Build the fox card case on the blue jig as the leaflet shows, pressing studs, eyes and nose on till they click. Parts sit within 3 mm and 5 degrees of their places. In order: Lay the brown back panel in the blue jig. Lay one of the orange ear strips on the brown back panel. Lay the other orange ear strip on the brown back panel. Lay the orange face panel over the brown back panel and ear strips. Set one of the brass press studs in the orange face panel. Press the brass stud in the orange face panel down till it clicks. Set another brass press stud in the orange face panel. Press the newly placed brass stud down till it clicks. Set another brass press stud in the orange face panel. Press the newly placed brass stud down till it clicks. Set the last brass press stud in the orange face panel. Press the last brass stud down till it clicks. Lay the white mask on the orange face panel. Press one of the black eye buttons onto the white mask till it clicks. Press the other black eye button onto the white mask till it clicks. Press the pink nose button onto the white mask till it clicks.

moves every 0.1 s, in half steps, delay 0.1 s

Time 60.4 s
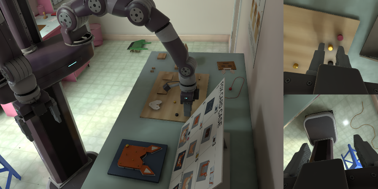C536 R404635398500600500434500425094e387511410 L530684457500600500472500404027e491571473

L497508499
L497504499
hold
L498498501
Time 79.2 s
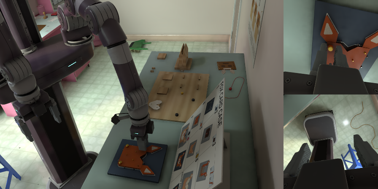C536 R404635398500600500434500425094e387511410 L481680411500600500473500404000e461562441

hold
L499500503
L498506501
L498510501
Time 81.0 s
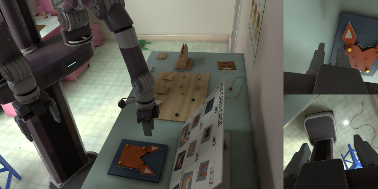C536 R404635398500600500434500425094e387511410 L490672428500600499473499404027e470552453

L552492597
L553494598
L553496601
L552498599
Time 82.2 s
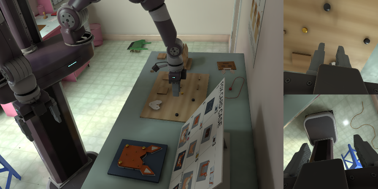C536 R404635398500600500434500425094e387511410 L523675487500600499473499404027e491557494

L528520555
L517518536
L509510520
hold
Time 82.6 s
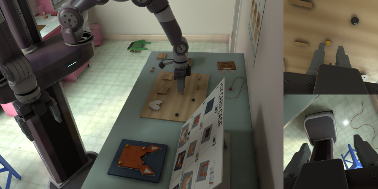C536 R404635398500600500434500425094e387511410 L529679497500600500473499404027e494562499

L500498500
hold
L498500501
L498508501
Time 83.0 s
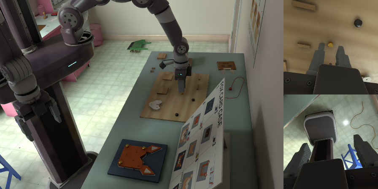C536 R404635398500600500434500425094e387511410 L529679497500600500473500404027e494562499

L500516500
L499520498
L497518499
L497514499
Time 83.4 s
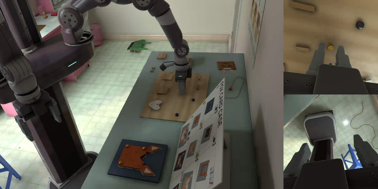C536 R404635398500600500434500425094e387511410 L530683498500600500473500404027e494566499

L498508501
L497504499
hold
hold
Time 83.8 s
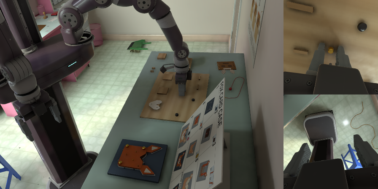C536 R404635398500600500434500425094e387511410 L530685497500600500473500404027e495567499

L498498501500500500473
hold
hold
hold
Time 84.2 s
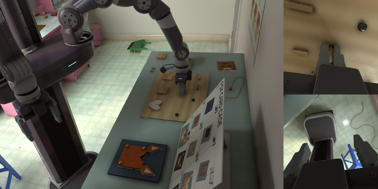C536 R404635398500600500434500425094e387511410 L530685498500600500473500404011e495567499

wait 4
L496496497
hold
hold
hold
L496480497
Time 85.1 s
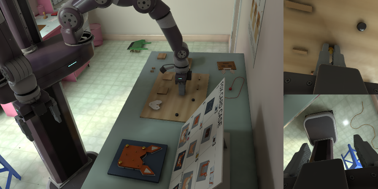C536 R404635398500600500434500425094e387511410 L529685497500600500473500404011e495567499

L492464489
L478456464
L466460437
L457466416
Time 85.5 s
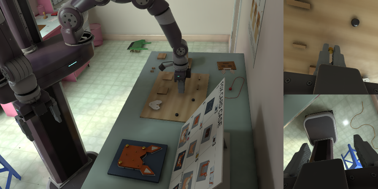C536 R404635398500600500434500425094e387511410 L527679492501600500473500404011e492559494

L449474405
L447480399
L446484397
L446486395
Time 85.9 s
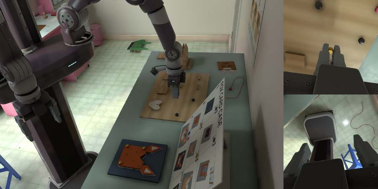C536 R404635398500600500434500425094e387511410 L517674473501600501473501404011e486553480

L444488396
L445492398
L447494397
L446496395
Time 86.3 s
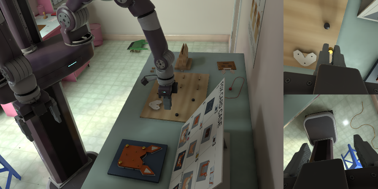C536 R404635398500600500434500425094e387511410 L506672452501600501473501404011e479551465

L446498395
L447500397
L447502397
L447504397
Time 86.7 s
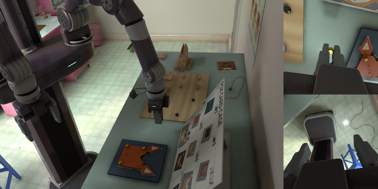C536 R404635398500600500434500425094e387511410 L495672431501600501473501404011e470554452

L447506397
L446510395
L447512399
L450516409
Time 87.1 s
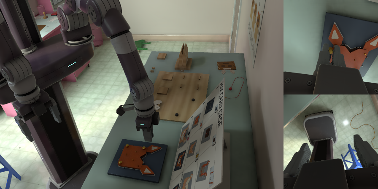C536 R404635398500600500434500425094e387511410 L484674409501600501473502404011e460560440

L457518421
L467520438
L476518456
L486512474
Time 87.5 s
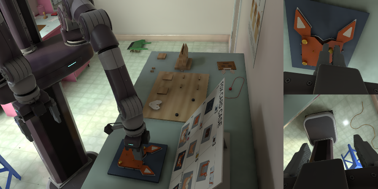C536 R404635398500600500434500425094e387511410 L476678394501600501473501404011e455569434

L493506488
L498502496
L498500501498502501500
hold
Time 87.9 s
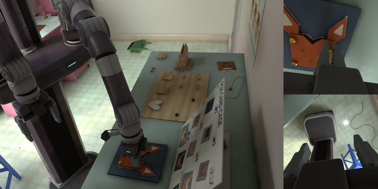C536 R404635398500600500434500425094e387511410 L475679391500600500472501404011e454570433

hold
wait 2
L501498502
hold
hold
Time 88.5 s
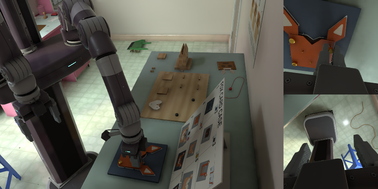C536 R404635398500600500434500425094e387511410 L475679392500600500472500404011e454570434

hold
L499500503
L502506504500498500500
L502508504
L501508502
L501508502
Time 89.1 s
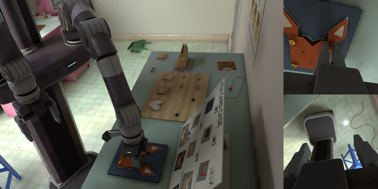C536 R404635398500600500434500425094e387511410 L476681392500600500473500404011e455572434

L499508503
L499506503
L498504501
hold
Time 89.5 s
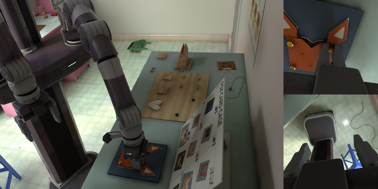C536 R404635398500600500434500425094e387511410 L476682392500600500473500404011e455574433

L499498503
hold
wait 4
L498498501500500500510
L498498501499500498508
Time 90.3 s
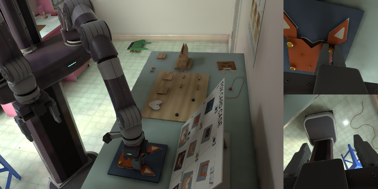C536 R404635398500600500434500425094e387511410 L476682392500600500473500404011e455573433

hold
hold
L499496503
L501488502
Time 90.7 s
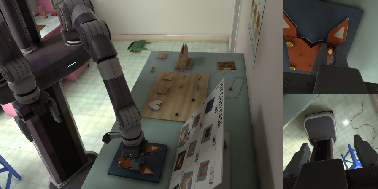C536 R404635398500600500434500425094e387511410 L476682392501600500473500404019e454573433

L501484502
hold
L499494503
L498496501501500502481
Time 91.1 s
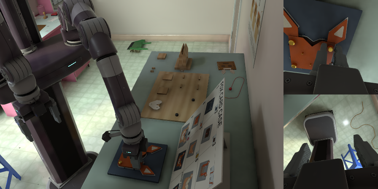C536 R404635398500600500434500425094e387511410 L476680392501600500473500404019e454571434

hold
hold
hold
L499500503
L499504503
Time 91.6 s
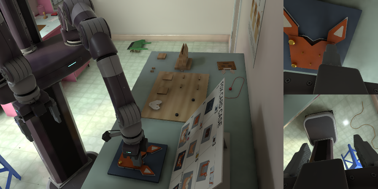C536 R404635398500600500434500425094e387511410 L476680392500600500473500404000e455572434

L499508503
L499512503
L499518503
L499518503
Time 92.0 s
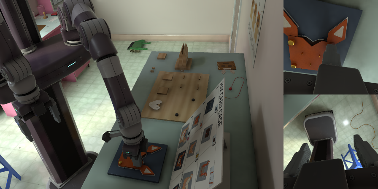C536 R404635398500600500434500425094e387511410 L476681392500600500473500404000e455573433

L499516503500500500500
hold
hold
L500498504
L500480509
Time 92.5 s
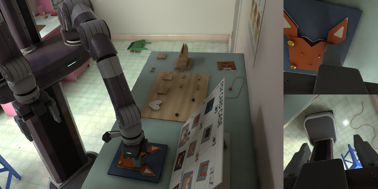C536 R404635398500600500434500425094e387511410 L476681392500600500473500404000e455572434

L506462533
L513452561500500500540
L517458586500500500540
L522470600500500500540
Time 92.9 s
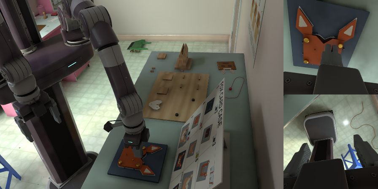C536 R404635398500600500434500425094e387511410 L478673402500600500473500404034e457560438

L526480607500502500540
L527486608502502499540
L526490611
L525494609
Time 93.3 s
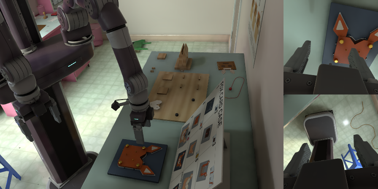C536 R404635398500600500434500425094e387511410 L484670424501600499472499404082e464550449

L525498609
L526500611
L526504611
L526508611
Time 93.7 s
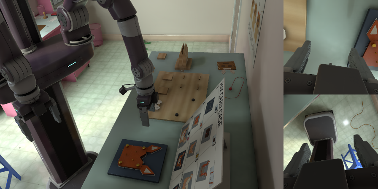C536 R404635398500600500434500425094e387511410 L489670446500600499472499404082e471547461

L525512609
L523516606
L521520598502502499500
L518522584
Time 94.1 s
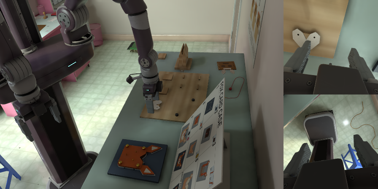C536 R404635398500600500434500425094e387511410 L494674468500600499471499404082e479548475

L513522561
L509520541
L505512522
hold
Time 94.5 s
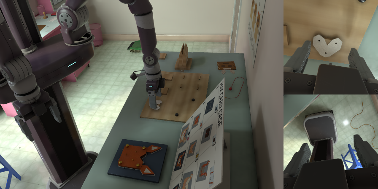C536 R404635398500600500434500425094e387511410 L497678477500600499471499404082e483552482

hold
hold
hold
L498500501
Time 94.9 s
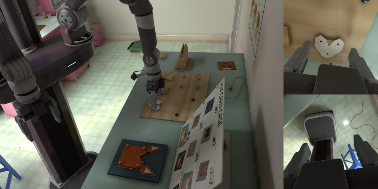C536 R404635398500600500434500425094e387511410 L497678477500600500471500404082e483552482

hold
hold
L497498499
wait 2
L498508505
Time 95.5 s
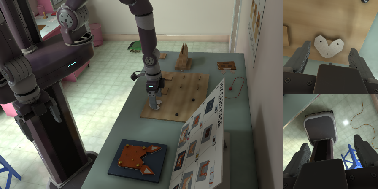C536 R404635398500600500434500425094e387511410 L496678477500600500471500404082e483552481

L498518508
L497522506
L497518504
L498512501
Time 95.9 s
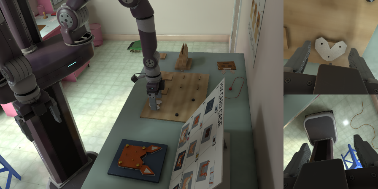C536 R404635398500600500434500425094e387511410 L496682478500600500471500404082e484556482

L497508499
L497504499500500500500
L498502501
hold
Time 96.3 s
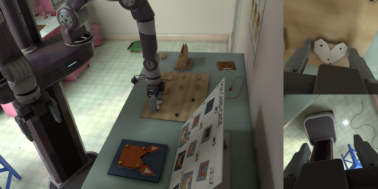C536 R404635398500600500434500425094e387511410 L496684478500600500471500404082e485558482

hold
L498498501500500500477
hold
hold
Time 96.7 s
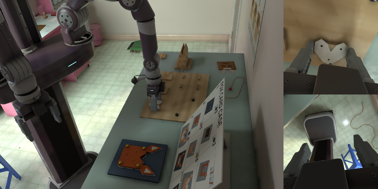C536 R404635398500600500434500425094e387511410 L496684478500600500471500404067e485558482

hold
hold
L497498499500500500492
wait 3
L497480499
L495464491
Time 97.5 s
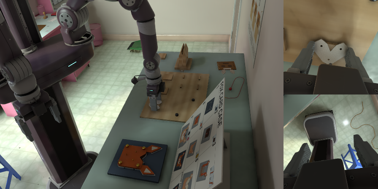C536 R404635398500600500434500425094e387511410 L496683478500600500471500404067e484557482

L487456468
L477458440
L470464416
L465472403
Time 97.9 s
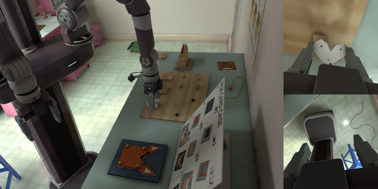C536 R404635398500600500434500425094e387511410 L493674467500600500471500404067e479549473

L462480396
L461486394498498501500
L461492394
L460498397
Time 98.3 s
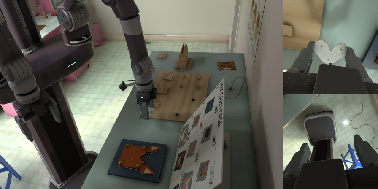C536 R404635398500600500434500425094e387511410 L485672446500600501472501404067e470547459

L461502394
L461504394
L462508396
L463514397
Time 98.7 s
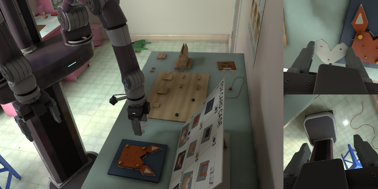C536 R404635398500600500434500425094e387511410 L477673424500600501472501404067e461551446

L466520407
L470522419498498501500
L476524438
L483522457
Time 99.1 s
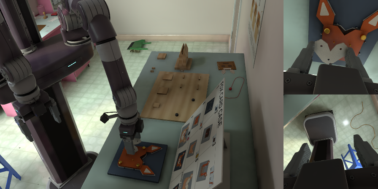C536 R404635398500600500434500425094e387511410 L471677407500600501473501404067e455560438

L491516475
L496508488
hold
L498500501
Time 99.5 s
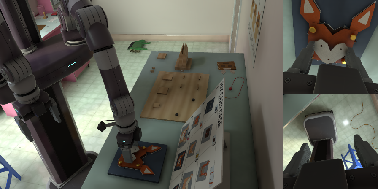C536 R404635398500600500434500425094e387511410 L470680404500600500473500404067e454563436

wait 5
L502498504
hold
hold
hold
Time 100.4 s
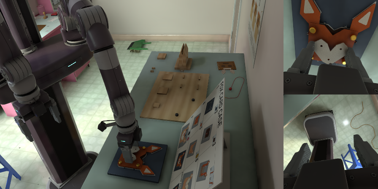C536 R404635398500600500434500425094e387511410 L470680404500600500473500404067e454563436

L496502502
L497506504
L497508504
L499508503
L498508501
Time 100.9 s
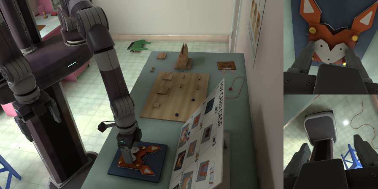C536 R404635398500600500434500425094e387511410 L470681404500600501473501404067e454565436

L500508500
L499510503
L499506503
L499498503
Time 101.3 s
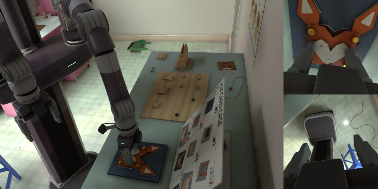C536 R404635398500600500434500425094e387511410 L470683404500600500473500404067e454566436

hold
hold
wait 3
L500498500500500500510
L500498500500500500509
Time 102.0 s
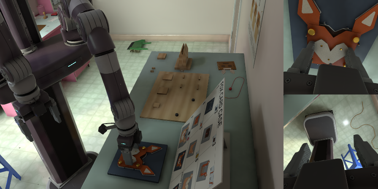C536 R404635398500600500434500425094e387511410 L470683404500600501473501404072e454566436

hold
hold
hold
L499486503
L501470506
